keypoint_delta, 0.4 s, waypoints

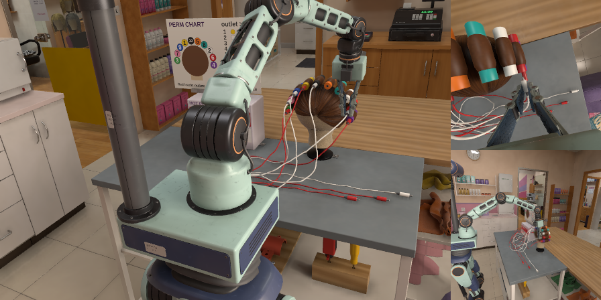R 376 474 1240, 7 99 15, 89 1 -45, 12. Base. Camera 702, -3 43 90, 100 8 0

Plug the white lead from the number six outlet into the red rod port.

R507500513505500500496500504 B500500500
